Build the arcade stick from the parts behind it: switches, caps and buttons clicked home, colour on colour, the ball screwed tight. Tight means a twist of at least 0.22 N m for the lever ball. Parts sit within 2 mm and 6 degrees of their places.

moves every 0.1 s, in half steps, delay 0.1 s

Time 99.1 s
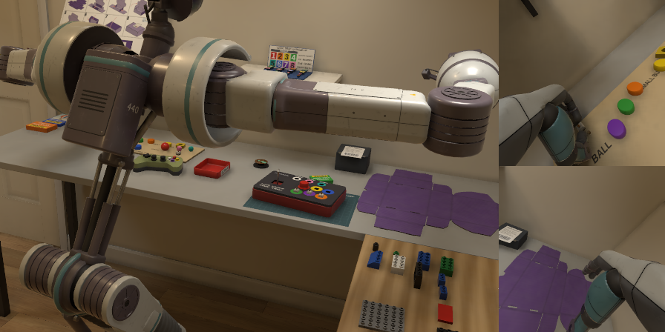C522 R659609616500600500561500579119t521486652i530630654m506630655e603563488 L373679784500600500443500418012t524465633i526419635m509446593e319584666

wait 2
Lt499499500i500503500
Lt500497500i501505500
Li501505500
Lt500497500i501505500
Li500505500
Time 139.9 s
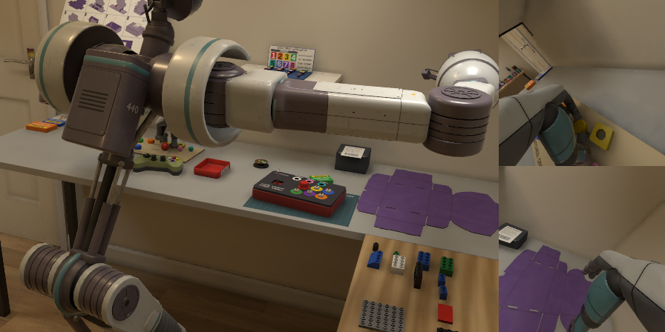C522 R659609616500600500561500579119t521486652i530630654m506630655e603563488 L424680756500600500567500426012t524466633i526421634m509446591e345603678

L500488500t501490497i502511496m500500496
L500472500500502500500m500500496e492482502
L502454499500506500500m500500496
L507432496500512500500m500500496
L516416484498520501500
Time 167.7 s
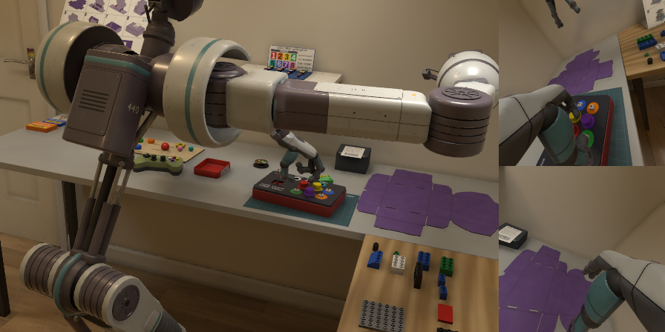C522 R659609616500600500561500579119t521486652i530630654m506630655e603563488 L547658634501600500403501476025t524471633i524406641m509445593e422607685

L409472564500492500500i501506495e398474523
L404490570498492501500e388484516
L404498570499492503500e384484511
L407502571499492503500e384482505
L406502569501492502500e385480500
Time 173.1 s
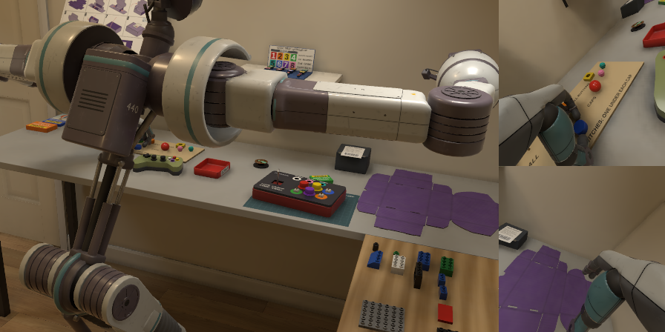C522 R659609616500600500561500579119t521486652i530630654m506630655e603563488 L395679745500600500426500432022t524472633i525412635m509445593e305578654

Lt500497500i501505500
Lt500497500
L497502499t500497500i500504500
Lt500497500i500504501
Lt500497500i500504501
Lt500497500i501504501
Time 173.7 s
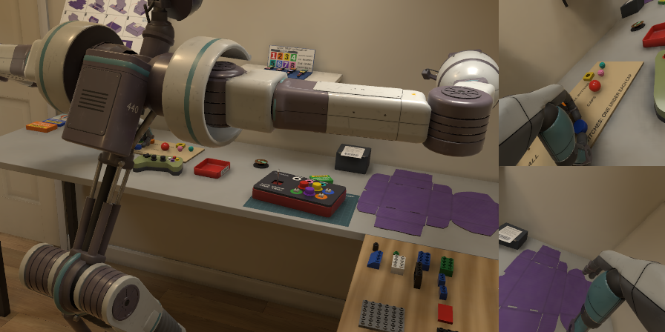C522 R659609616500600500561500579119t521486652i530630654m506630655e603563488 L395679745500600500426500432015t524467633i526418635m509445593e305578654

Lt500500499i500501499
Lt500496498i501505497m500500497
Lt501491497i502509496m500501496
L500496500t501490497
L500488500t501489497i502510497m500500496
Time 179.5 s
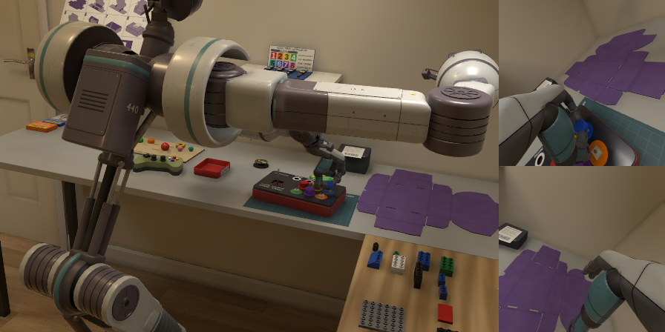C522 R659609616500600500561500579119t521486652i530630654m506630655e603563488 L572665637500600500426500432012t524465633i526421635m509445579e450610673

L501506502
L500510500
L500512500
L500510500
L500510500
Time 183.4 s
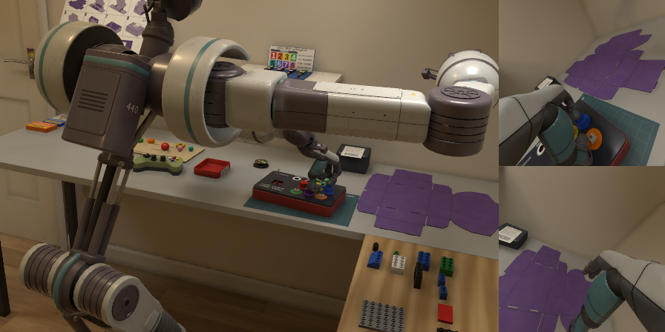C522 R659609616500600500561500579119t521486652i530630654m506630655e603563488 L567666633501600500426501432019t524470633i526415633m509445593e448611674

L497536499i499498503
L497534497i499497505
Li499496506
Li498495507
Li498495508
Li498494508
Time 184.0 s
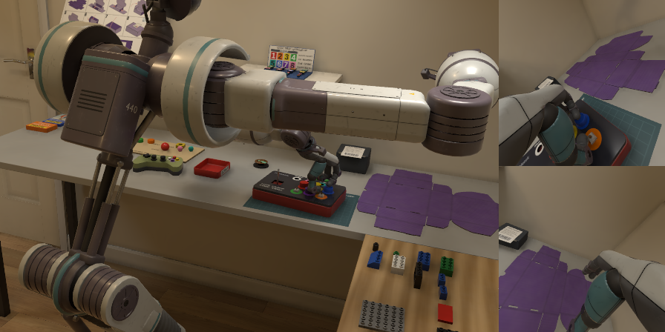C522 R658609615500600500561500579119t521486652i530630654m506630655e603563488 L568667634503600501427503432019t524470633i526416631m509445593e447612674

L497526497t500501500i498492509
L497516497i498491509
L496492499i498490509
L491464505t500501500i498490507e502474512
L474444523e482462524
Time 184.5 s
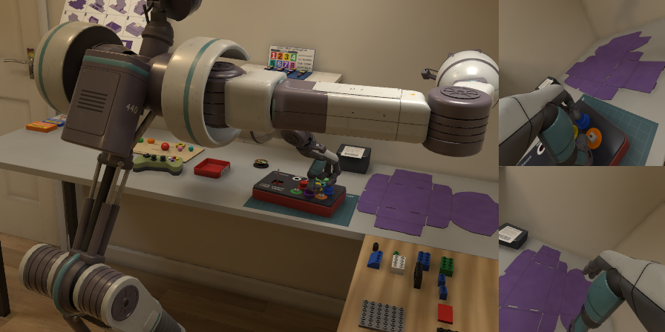C522 R659609615500600500561500579119t521486652i530630654m506630655e603563488 L567664633502600501426502432022t524471633i525411639m509445593e447611674

L449436543i500500498e451460538
L424452559i501506495e421470543
L411474570i501506495e401480546
L408490575e391486540
L409500577e385488536
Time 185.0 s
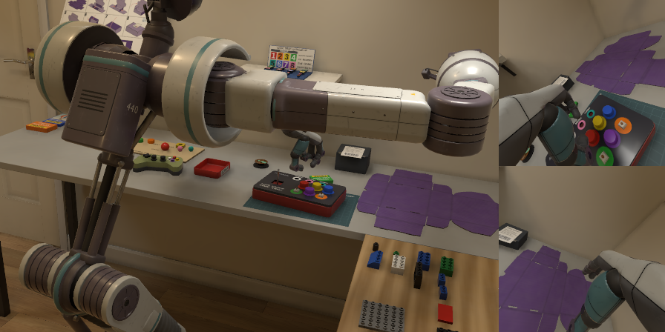C522 R658609616500600500561500579119t521486652i530630654m506630655e603563488 L551653646501600500426501432023t524472633i525412636m509445593e433604683

L409500577e383488528
L406502575e383488522
L406500575e382484518
L406502575e382484512
L407500577e382482505
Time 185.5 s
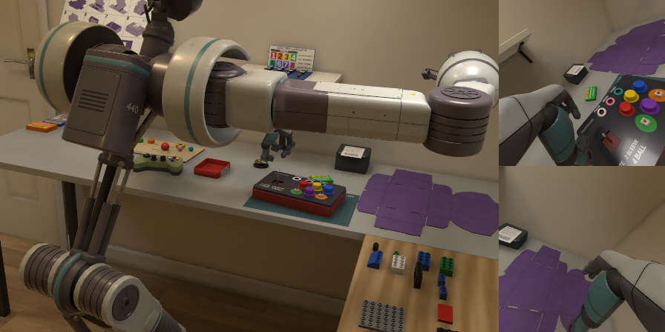C522 R659609616500600500561500579119t521486652i530630654m506630655e603563488 L528653665500600500426501432022t524471633i525412635m509445593e404601690

L406500575e382480499
L406500575e385478494
L408500575e388478489
L406502575498500501500e390476484
L406502575e393474481
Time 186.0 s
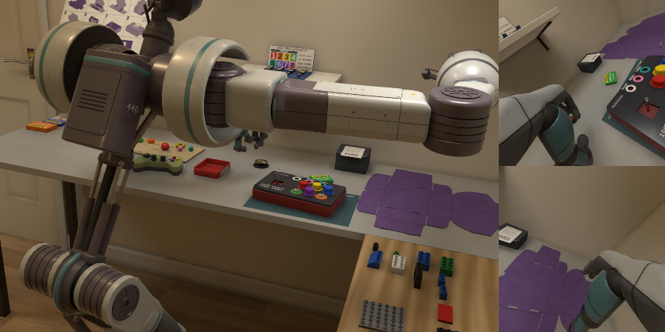C522 R659609616500600500561500579119t521486652i530630654m506630655e603563488 L505653684500600501426501432022t524471633i525412635m509445593e375596690

L407500577e396474476
L407500577e403474472
L407498577e409470470
L406502575
L408500575
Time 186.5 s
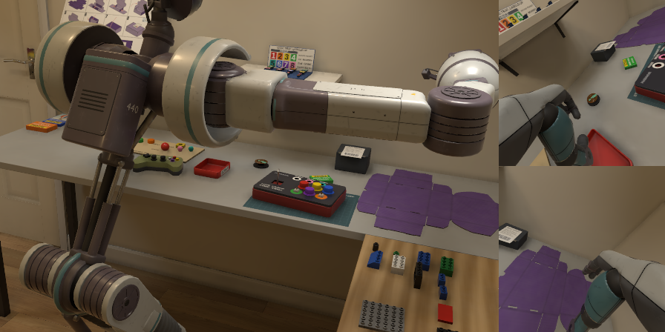C522 R659609616500600500561500579119t521486652i530630654m506630655e603563488 L482653703500600500426500433022t524471633i525412635m509445593e350589684

L408500575
L406500575e432476465
L406502575e437472465
L406500575e444474467
L408500575e448478468
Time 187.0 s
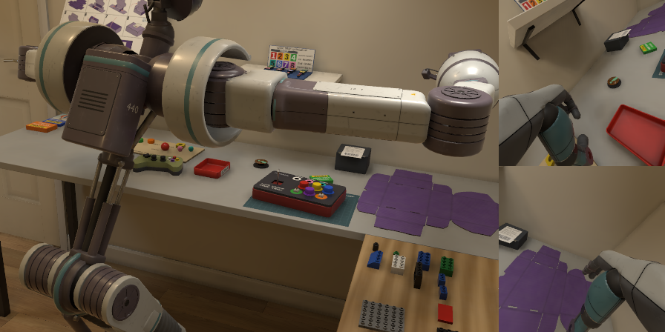C522 R659609616500600500561500579119t521486652i530630654m506630655e603563488 L459653722500600500426500433022t524471633i525412635m509445593e331583675

L408500575e455482470
L409498577e459482471
L406500575e464486473
L406500575e469488476
L408500575e475490481
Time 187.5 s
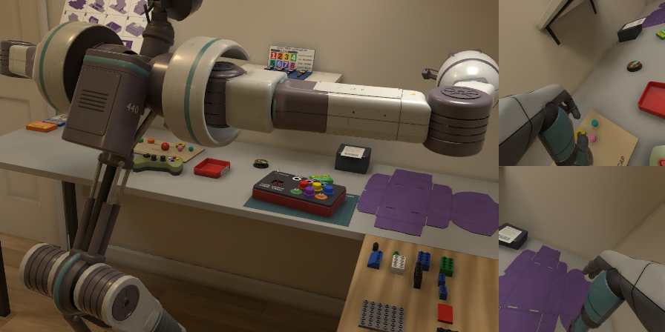C522 R659609616500600500561500579119t521486652i530630654m506630655e603563488 L436653741500600500426500433022t524471633i525412635m509445593e320579668

L408498575499500498500e480492483
L408506575e486496488
L406510575e491498492
L415530569
L425552561
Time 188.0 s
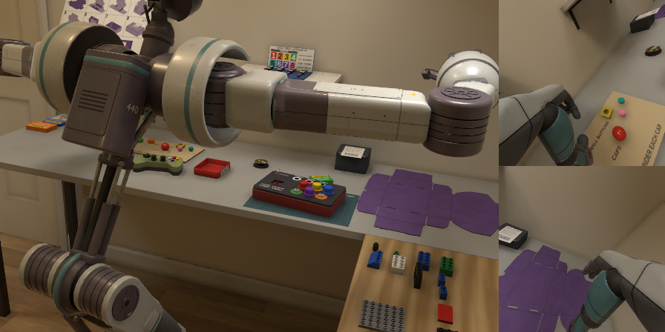C522 R659609616500600500561500579119t521486652i530630654m506630655e603563488 L413654760501600499426500433022t524471633i525412635m509445593e316577665

L445570546
L467574529
L485562513
L497544503
L500524500
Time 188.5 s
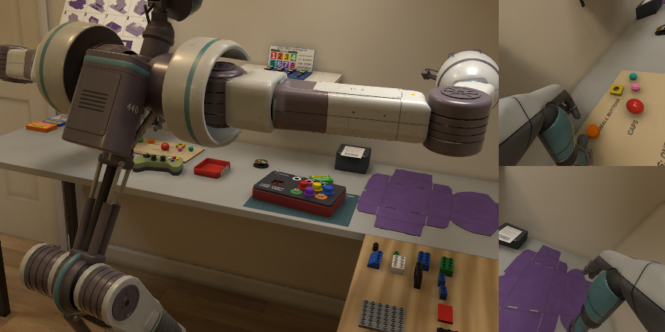C522 R659609616500600500561500579119t521486652i530630654m506630655e603563488 L403669769500600499426500433022t524471633i525412635m509445593e318582666

hold
hold
hold
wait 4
L504510492
L508520487
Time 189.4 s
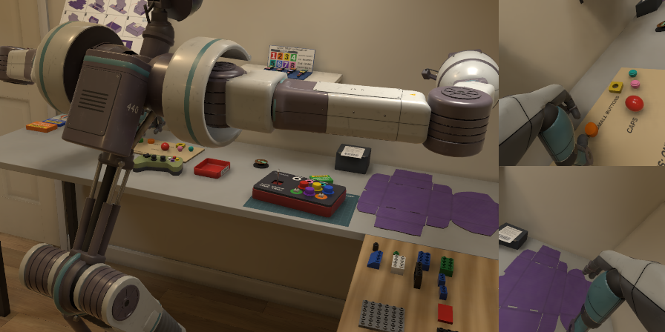C522 R659609616500600500561500579119t521486652i530630654m506630655e603563488 L403672769500600500426500432022t524471633i525412635m509445593e319583666

L510532484
L507534489e506502505
L504528492e503500501
L501516497
hold
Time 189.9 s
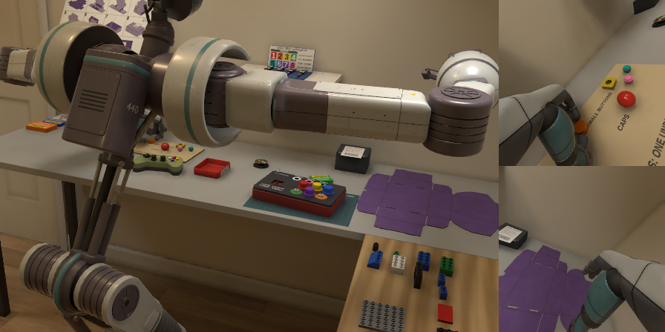C522 R659609616500600500561500579119t521486652i530630654m506630655e603563488 L404679766500600500426500432022t524471633i525412635m509445593e319584667

hold
L500502500
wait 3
Li500502500
Lt500497500i501505500
Lt500496500
Lt500496500i500505500
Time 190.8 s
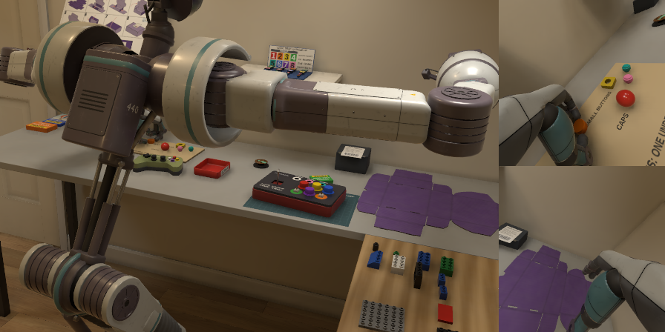C522 R659609616500600500561500579119t521486652i530630654m506630655e603563488 L404679766500600500426500432019t524470633i526416635m509445593e320585667

Lt500497500i500504501
Lt500498500i500504501
Lt500502500i500500501
Lt500498498i500503498m500500498
Lt500493497i501507496m500501496
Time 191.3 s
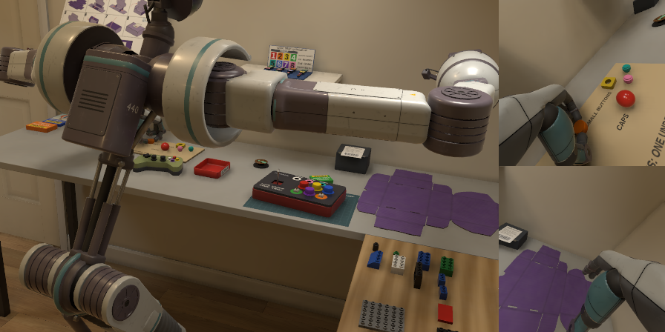C522 R659609616500600500561500579119t521486652i530630654m506630655e603563488 L404679766500600500426500432015t524468633i526419636m509445593e320585667

Lt501490496i502509495
L500498500i501508497m500500496
L500490500t501490498i501510497m500500496
L500478500i502510497m500500496
L502460499t501491497m500500496
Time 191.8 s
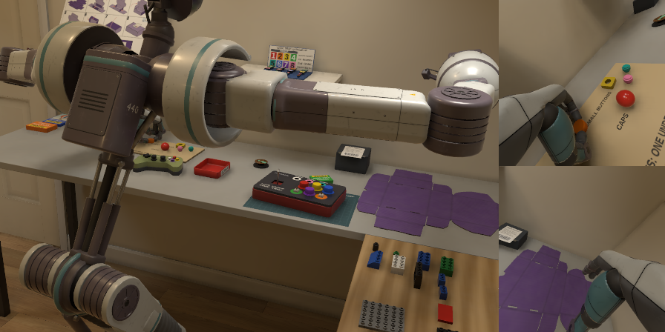C522 R659609616500600500561500579119t521486652i530630654m506630655e603563488 L404678766500600500426500432011t524465633i526421635m509446586e319585666

L505440496500502500500m500500496
L513418488500506500500
L526406477500506500500m500500496
L548412458500508500500
L566430444500508500500e493474498
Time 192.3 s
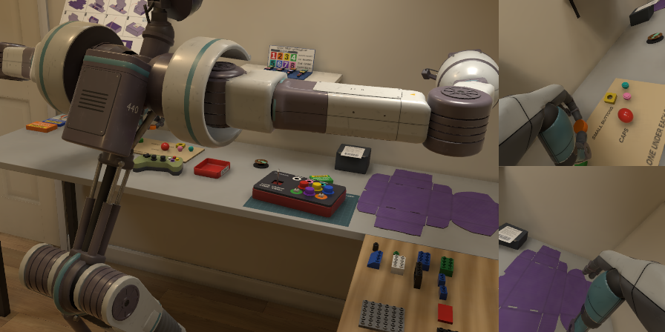C522 R659609616500600500561500579119t521486652i530630654m506630655e603563488 L408661762500600500424500435011t524465633i527421635m509446580e316580664

L582458433498508501500m500498499
L590482426498508501500
L593498423498508501500
L593500423500508500500
L593500423500508500500
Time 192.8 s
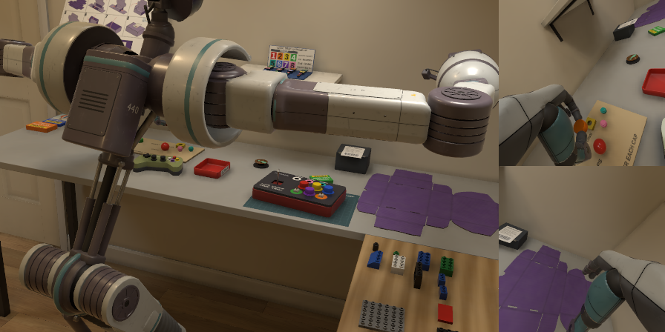C522 R659609616500600500561500579119t521486652i530630654m506630655e603563488 L429653745500600500420500440012t524465633i527421635m509444579e316577665

L593500421500510500500e528506523
L594502420497510499500
L593500423499508498500
L593502421500508500500
L593500421500508500500e548516531
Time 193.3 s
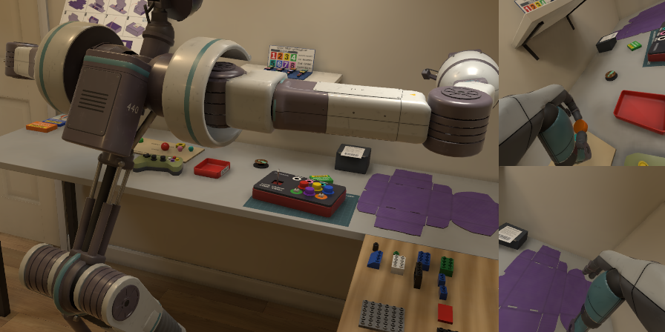C522 R659609616500600500561500579119t521486652i530630654m506630655e603563488 L452653725500600500416500446012t524465633i527421635m509444579e324580671

L595500422500508500500e555514535
L593500423500508500500e559516536
L593502421498508501500e563522535
L593500421497508499500e567524533
L593500423499508498500e573522534
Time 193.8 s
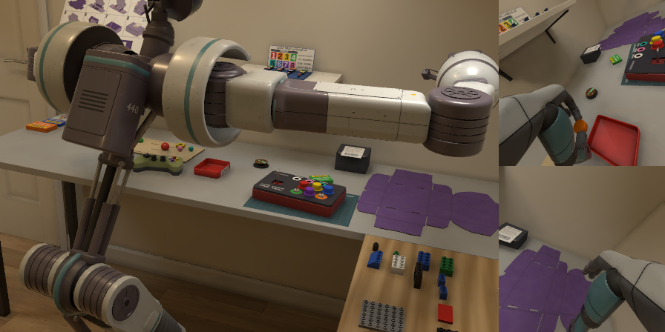C522 R659609616500600500561500579119t521486652i530630654m506630655e603563488 L473653707500600500413500451012t524465633i527421635m509444579e337585679

L593502421500510500500e580524534
L593500423500510500500e585524532
L594500420500508500500e591524530
L594500420500508500500e594526527
L593498421502508499500e600524523
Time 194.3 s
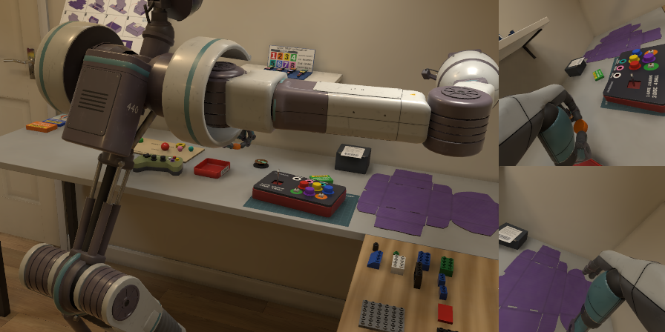C522 R659609616500600500561500579119t521486652i530630654m506630655e603563488 L498653685500600500409500458012t524465633i527421635m509444579e358590687

L593500423502508499500e603522520
L593500423500508500500e608520517
L593500421500508500500e610520512
L593500421500508500500e611520505
L593500421499508498500e613520498
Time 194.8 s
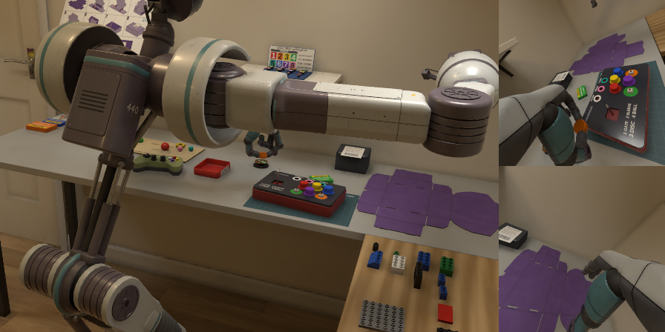C522 R659609616500600500561500579119t521486652i530630654m506630655e603564488 L521653665500600500406500465012t524465633i527421635m509444579e384596691

L593500421499508498500t502491497i501511495e613518494
L593500421500508500500e615512491
L593500421502508499500e615512485
L593500421502508499500e613512479
L593504421500508500500e609514474
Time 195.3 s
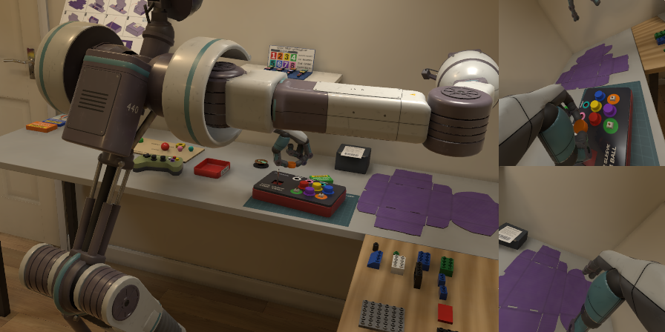C522 R659609616500600500561500579119t521486652i530630654m506630655e603563488 L544653646500600500404500471012t525465633i526421635m509444579e413599690

L589512424499508498500e605518467
L583526430499508498500e594522464
L563544447501506497500e567528466
L542552466501504497500e542530472
L520548483
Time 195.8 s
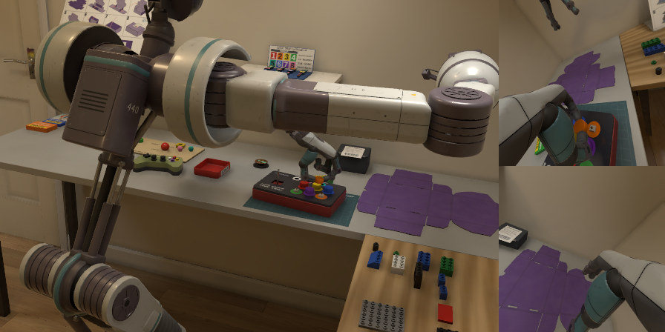C522 R659609616500600500561500579119t521486652i530630654m506630655e603563488 L564660629499600500403499477012t525465633i526421635m509444579e437604682

L506534494499502498500
L500516500
hold
hold
hold
hold
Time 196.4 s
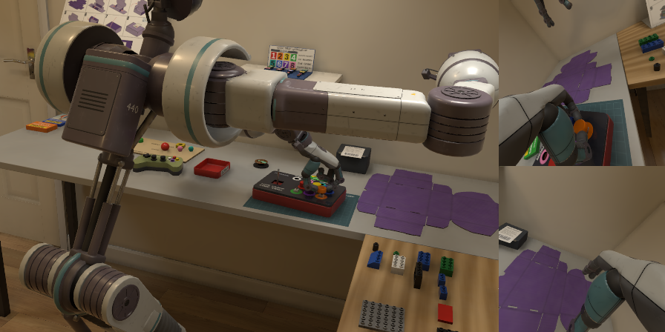C522 R659609616500600500561500579119t521486652i530630654m506630655e603563488 L565665627500600500402500478012t525465633i526421635m509444579e439608679

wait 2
L502504499
L503508501
L503512501
L501512502
L500510500
L500508500
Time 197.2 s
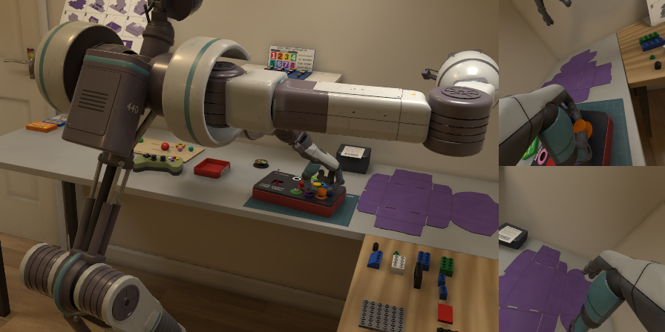C522 R659609616500600500561500579119t521486652i530630654m506630655e603563488 L566667628500600500402500478012t525465633i526421635m509444579e439609679

L500506500
L500506500
L500506500
hold
hold
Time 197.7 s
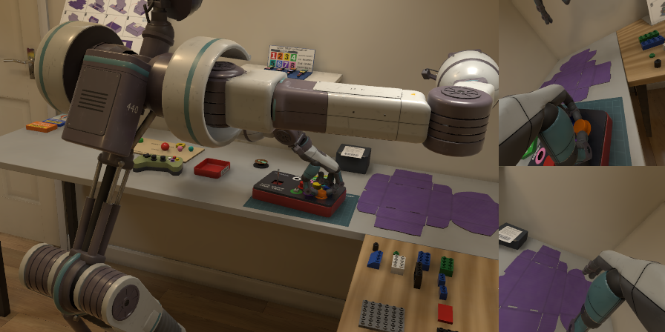C522 R659609616500600500561500579119t521486652i530630654m506630655e603563488 L566669628501600500402501478012t525465633i526421635m509444579e439610678

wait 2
Lt500495499i501505498
Lt500500501i500501500
Lt500501500i500499500
hold
Lt500501499i500499499
Lt500502500i500499500
Lt500505501i499496500
Lt500505500i499496500
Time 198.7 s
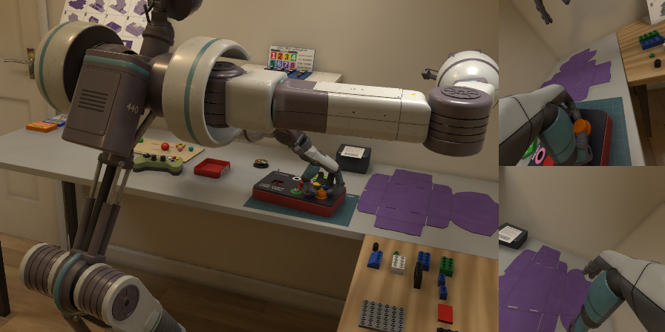C522 R659609616500600500561500579119t521486652i530630654m506630655e603563488 L566669628500600500402500478015t525467633i526419634m509444579e439610678

Lt500502500i499496500m500501503
Lt500499499i500498500m500502508
Lt499498500m500502509
Lm500501509
L500494500m500500506
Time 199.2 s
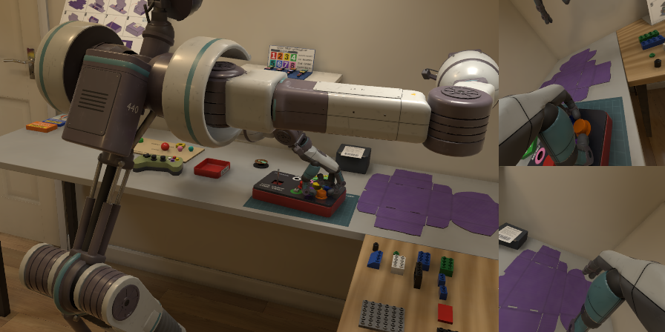C522 R659609616500600500561500579119t521486652i530630654m506630655e603563488 L566669628500600500402500478020t525471633i525414635m509446584e439610678

L500480500
L489472497m500499502
L473476494e485484513
L464488492
L469494495
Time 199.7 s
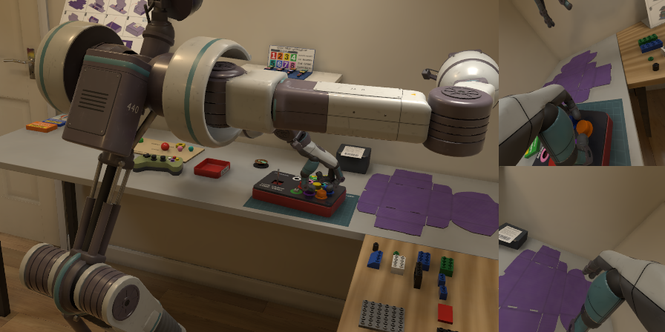C522 R659609616500600500561500579119t521486652i530630654m506630655e603563488 L564665627501600500402501478019t524470633i525414635m509446592e438608680

L480500496
hold
hold
hold
hold
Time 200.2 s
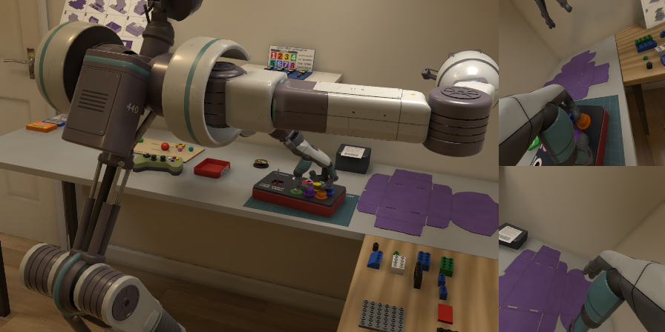C522 R659609616500600500561500579119t521486652i530630654m506630655e603563488 L559664626501600500402501478019t524470633i525414635m509445593e434608681

hold
L500506500
L500514500
L500526500
L500532500
L498536501i499499502
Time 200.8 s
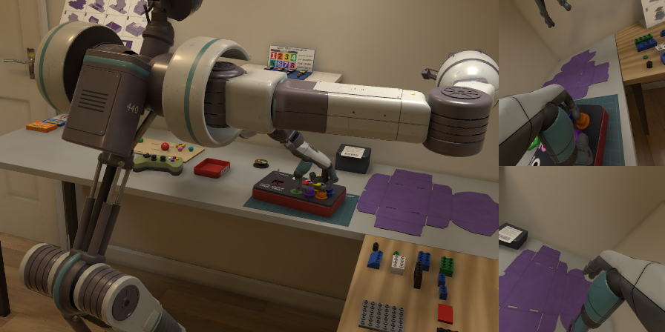C522 R659609616500600500561500579119t521486652i530630654m506630655e603563488 L559666626501600500402501478019t524470633i526415633m509445593e434609681

L498536501i499498504
Li499497506
L496534499
Li498495508
hold
